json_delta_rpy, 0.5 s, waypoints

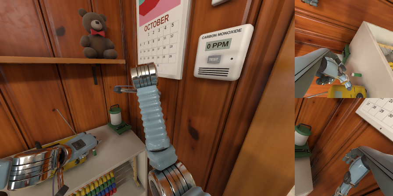R 571 84 278, 0 0 -100, 100 0 0, 108, tips 16 23 126, 25 155 127, 7 155 127, -11 156 122, -28 156 103. L 449 352 102, 20 53 -82, -95 31 -3, 21, tips 17 -56 128, 16 -116 127, 7 -70 82, -9 -63 73, -20 -61 63. Camera 138 15 492, 93 15 -32, 16 -99 0

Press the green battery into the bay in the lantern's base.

{"right": {"position": {"x": 0.0, "y": 0.0, "z": -0.1}, "rotation": {"roll": 0.0, "pitch": 0.1, "yaw": 0.0}}, "left": {"position": {"x": 42.8, "y": -9.6, "z": -28.2}, "rotation": {"roll": 11.8, "pitch": -2.1, "yaw": -6.3}, "grip": 0.17, "thumb": {"thumb_x": -1.2, "thumb_y": -1.2, "thumb_z": 0.0}, "index": {"index_x": -0.5, "index_y": -0.3, "index_z": 0.0}, "middle": {"middle_x": -0.1, "middle_y": 0.4, "middle_z": -0.9}, "ring": {"ring_x": 0.1, "ring_y": 0.1, "ring_z": -1.2}, "little": {"little_x": 1.0, "little_y": 0.0, "little_z": 0.0}}}
